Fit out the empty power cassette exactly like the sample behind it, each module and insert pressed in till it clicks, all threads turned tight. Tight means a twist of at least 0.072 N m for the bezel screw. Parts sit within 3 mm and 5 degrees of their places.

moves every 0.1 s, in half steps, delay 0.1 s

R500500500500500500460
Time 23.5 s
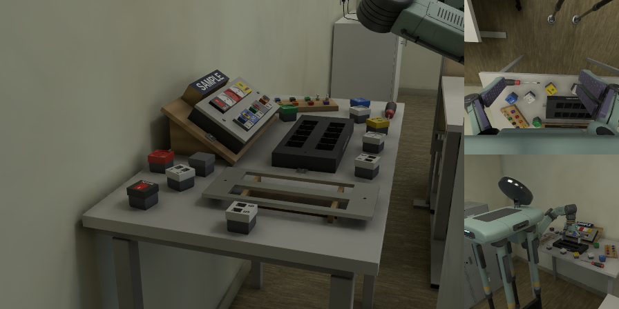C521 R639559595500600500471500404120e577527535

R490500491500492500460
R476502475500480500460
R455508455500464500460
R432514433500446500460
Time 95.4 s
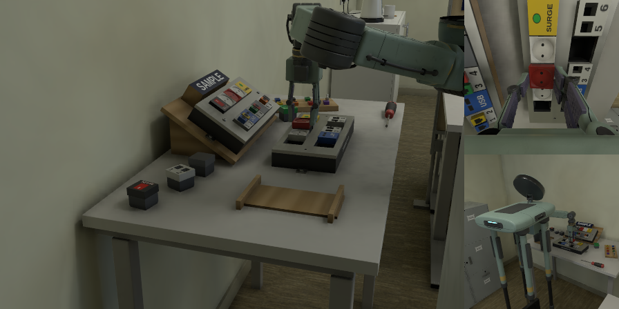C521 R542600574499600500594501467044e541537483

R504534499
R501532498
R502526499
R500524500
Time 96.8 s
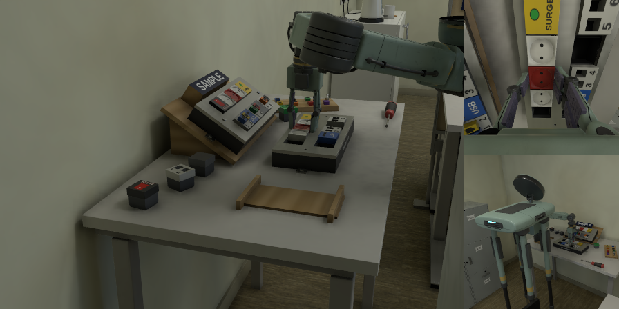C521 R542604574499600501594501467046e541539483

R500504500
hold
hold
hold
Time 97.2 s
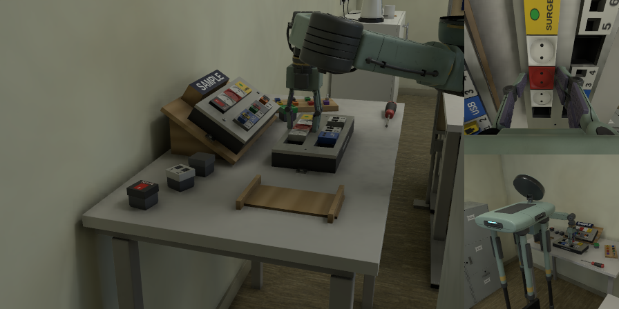C521 R542604574500600500594500467054e541539483

hold
R497480497500498500506
R489458488500494500500
R463452468500484500500
R434456445500472500500
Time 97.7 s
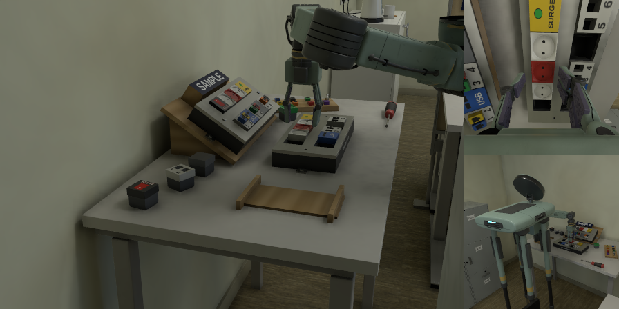C521 R540598572500600500595501470060e542538482

R415468427500464500500
R407474419500458500500
R404482417498458501500
R399488414498456501500
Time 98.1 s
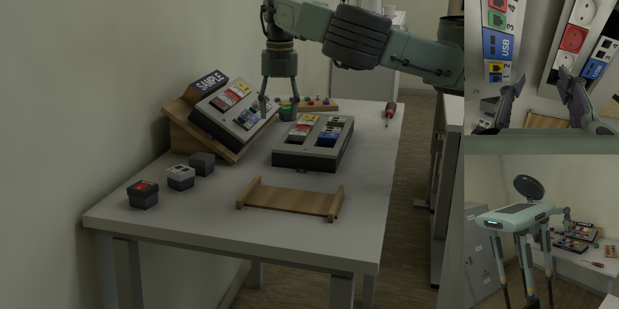C521 R522592557500600501600500497060e549535472

R401492414498456501500
R401494414500456500500
R402498416501458502500
R399504414499456502500
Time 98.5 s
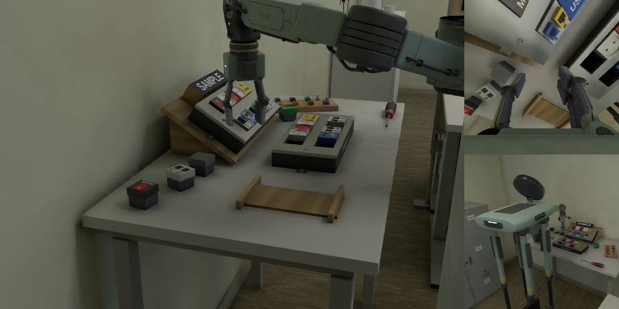C521 R501590538501600501596499529060e553535466

R401508414499456502500
R402510418499458502500
R405516419499460502500
R413524427498462501500
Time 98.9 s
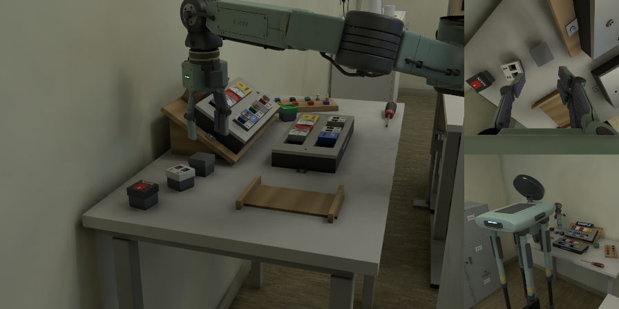C521 R480591520500600501582499557060e553537466

R437530446499472502500
R461532469499484502500
R482524486499492502500
R493516498
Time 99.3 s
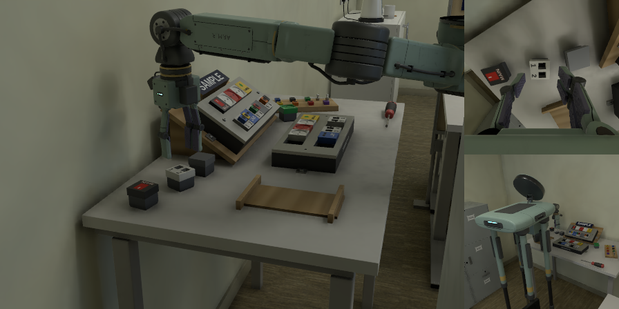C521 R468597510501600501571499571060e549541469

hold
R501504502
hold
R500500500
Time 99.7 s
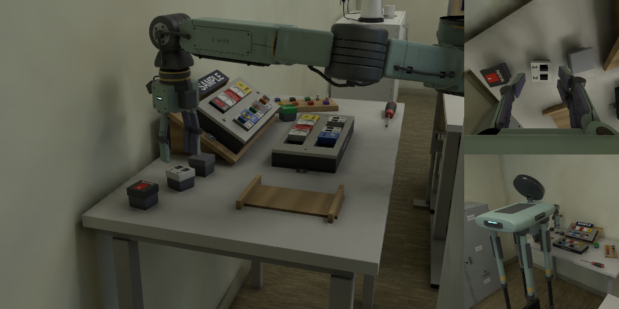C521 R468599510500600500570500571060e549542469

hold
hold
R502520499
R501536498500498500500
R501538498500496500500
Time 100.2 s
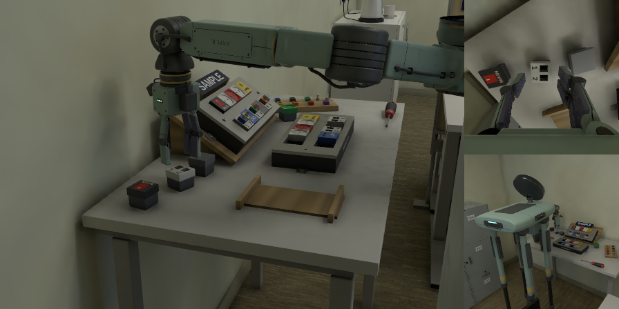C521 R468601510500600500570500571060e549543469

R500528500500496500473
R500516500500500500500
R500506500
R500500500500502500500
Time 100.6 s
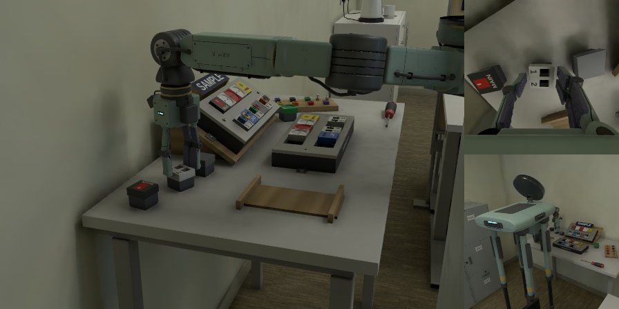C521 R468606510500600500569500572051e549546468

hold
R500500500
hold
hold
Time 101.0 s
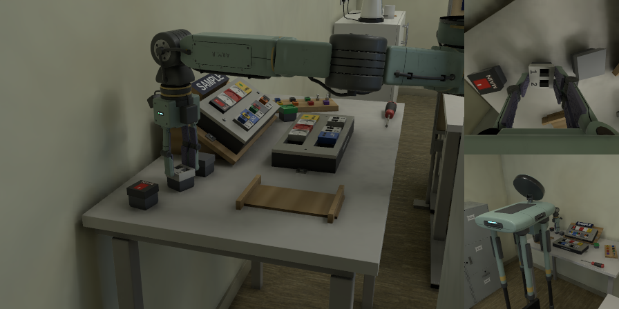C521 R468606510500600500570500572045e549546468

hold
R500476500
R502454499
R509446504500494500500
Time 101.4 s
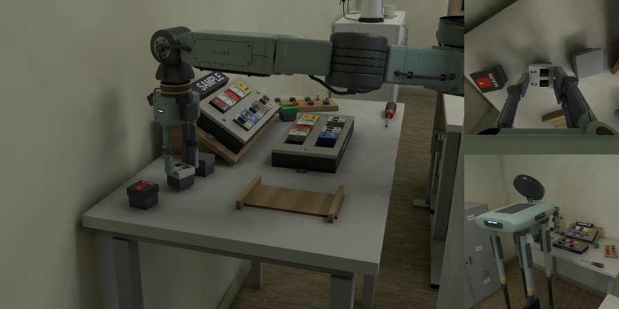C521 R468603510500600500570500572044e549545468

R521456509500484500500
R549462522500466500500
R577466534500448500500
R597470541500434500500
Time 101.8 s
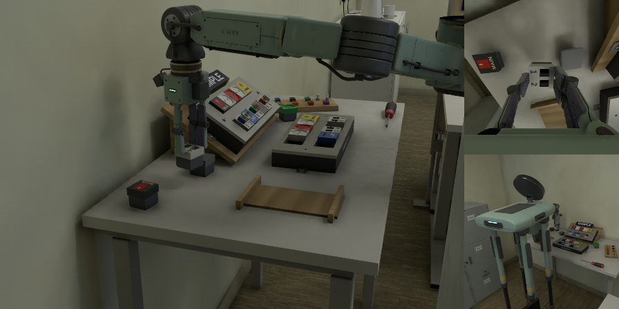C521 R476594513499600500556501583044e552539466

R609472546501426498500
R614478549501422498500e542472473
R619482552501418498500e536488472
R619486552501418498500e531494476
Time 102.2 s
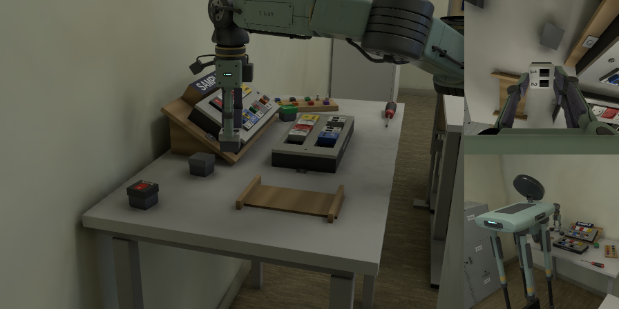C521 R499589523498600499505501600044e562530459

R618488550503418497500e526496481
R616490550501418498500e514508484
R616494550501420498500e511498493
R617500552501420498500e503500497
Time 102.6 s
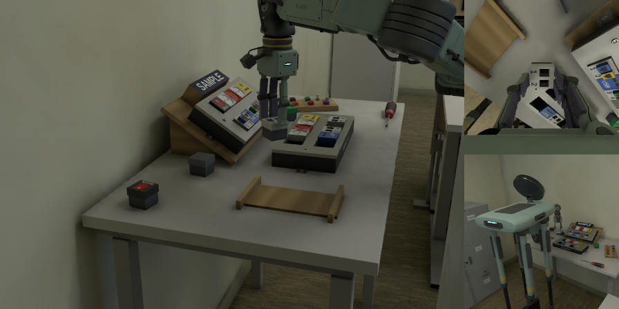C521 R524586534498600500447500585044e568530455

R612504550501422498500e501490504
R598510543501432498500e498488507
R579514533501444498500e488502509
R554518525503462497500e485514506
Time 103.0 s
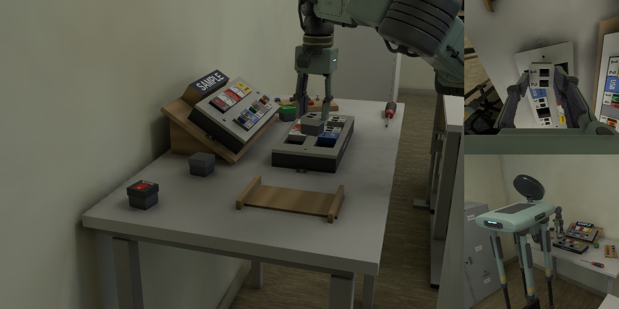C521 R546588543499600499412499547044e569527455

R531520515501478498500
R515518509
R505514505500496500500
R501510502
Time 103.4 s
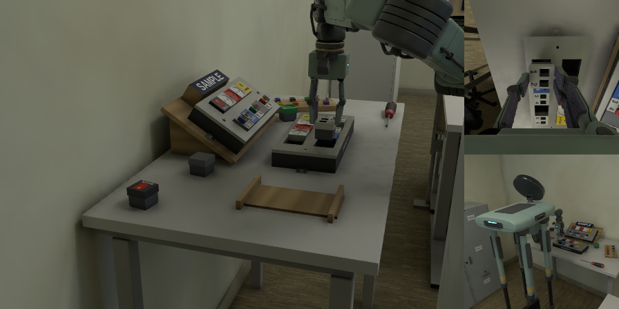C521 R552591546500600499406500534044e566528457

hold
R500502500
hold
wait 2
R500512500
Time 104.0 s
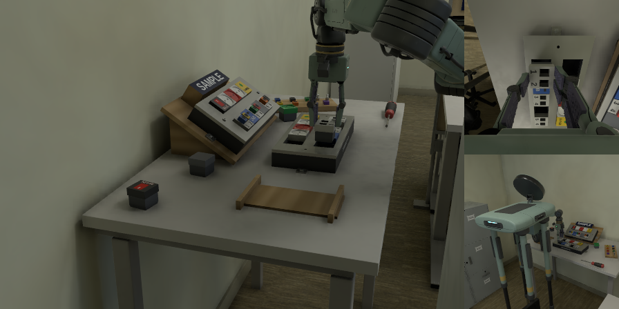C521 R552593546499600500406500533044e566528457

R502524501502500499500
R502534501
R500536500
R500538500
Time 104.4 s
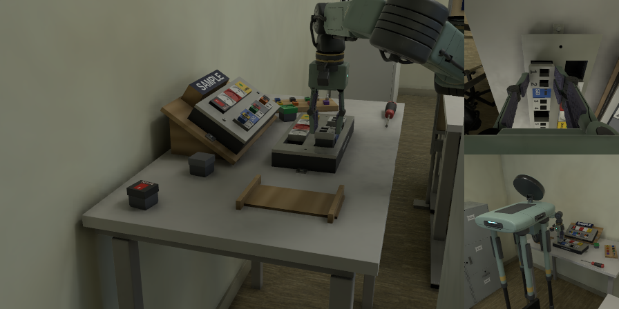C521 R552598546500600500406500533044e565530456

R501536502500500500500
R500532500
R502526499
R502522501
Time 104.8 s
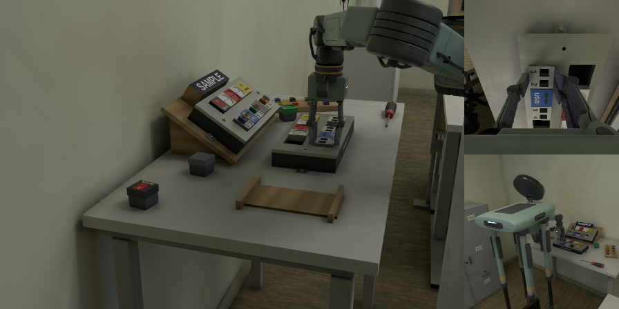C521 R552604546500600500406500533044e564532457

hold
hold
R500508502
R500498502
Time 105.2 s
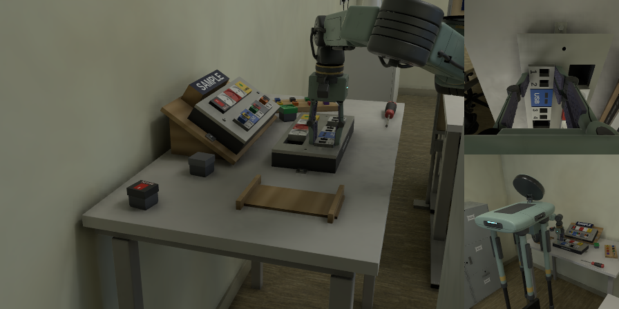C521 R552604546499600500406499533044e564532457

R501494502
hold
hold
R501496502499500498510
R501498502
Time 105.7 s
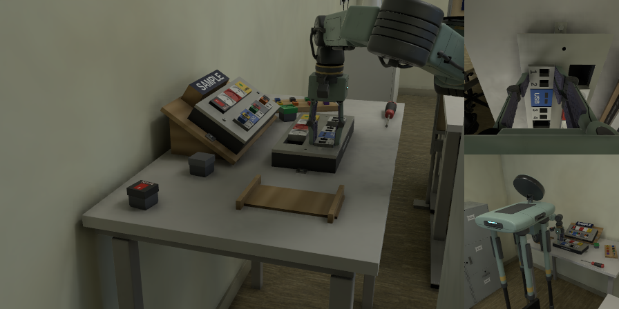C521 R552604546499600500406499533044e564532457

R500500500
hold
hold
hold
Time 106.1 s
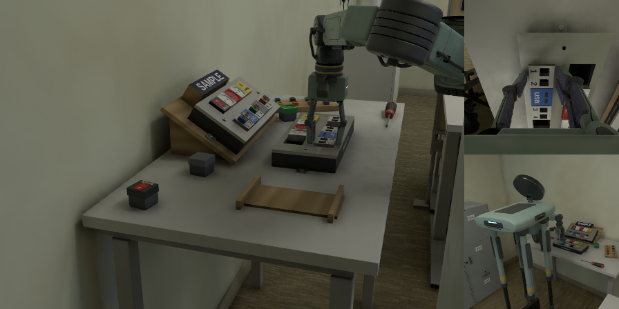C521 R552604546500600500406500533055e564532457

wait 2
R498484499500500500506e503502495
R490466494500496500500
R466460480500486500500
R437464465500476500500
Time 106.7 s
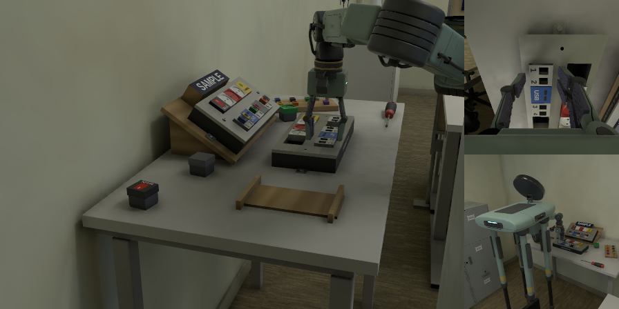C521 R551600545500600500405500532061e565531456

R413470450500466500500
R400474441500460500500
R396480440500458500500e511500493
R391484439498458501500e501502498
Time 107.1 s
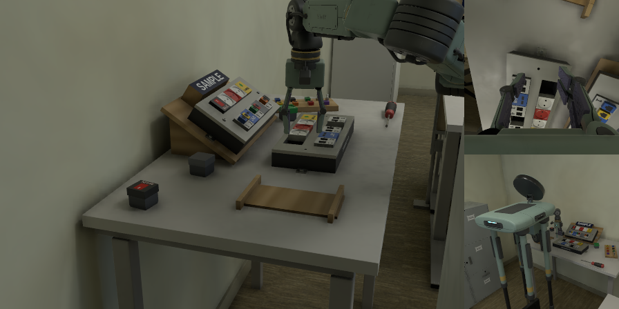C521 R534593536500600501401500510061e570530453

R389488438498458501500
R391490437499458502500
R393494439499458502500
R391496437499456502500
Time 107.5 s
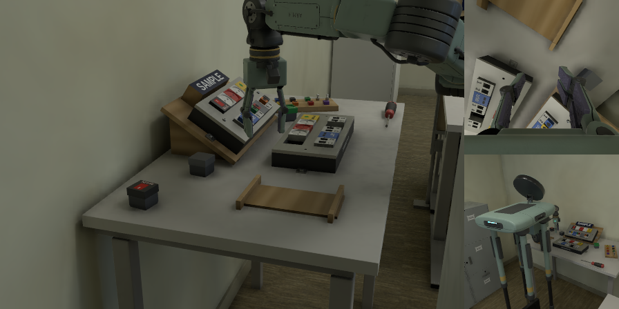C521 R512590523501600501402501480061e569530453

R389498438499456502500
R391500439499458502500
R394502441499458502500
R391506439499458502500
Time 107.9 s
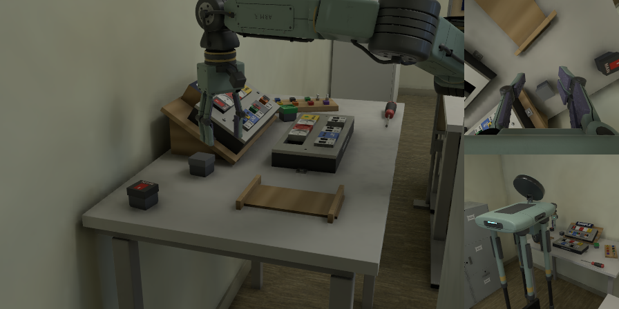C521 R489590510501600501413501450061e563531458

R389510440499458502500
R392514441499458502500
R399520444499460502500
R409526451499466502500
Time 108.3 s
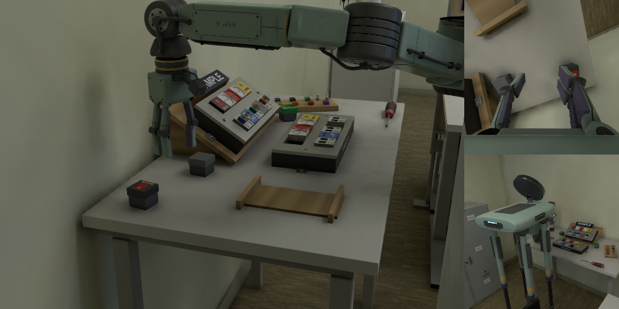C521 R466591497501600501433501426061e551535469

R435530465497476503500
R462530481497486503500
R482524494
R494516500499498502500
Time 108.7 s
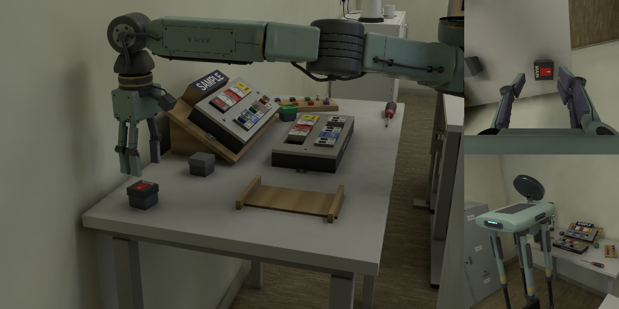C521 R452597489501600501448501415061e542542480

R498508501
hold
hold
hold
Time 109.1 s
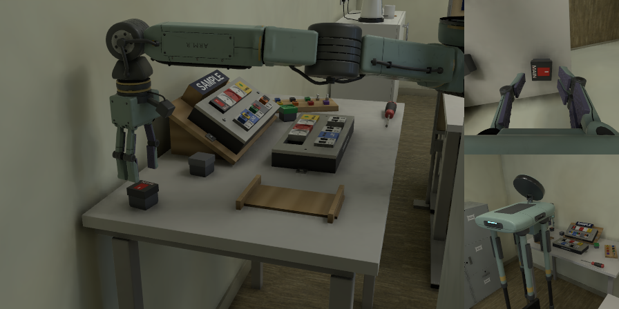C521 R451599488500600500449500414061e541543481

R500518500500498500500
R500536500500496500500
R500540500500496500500
R500528500500496500472
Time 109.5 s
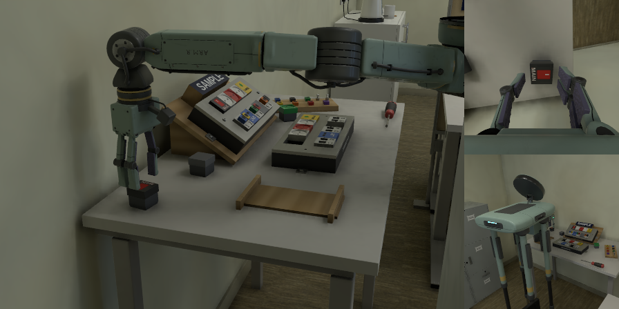C521 R451604488500600500450500413061e541545480

R500514500500498500500
R500504500500502500500
R500500500
hold
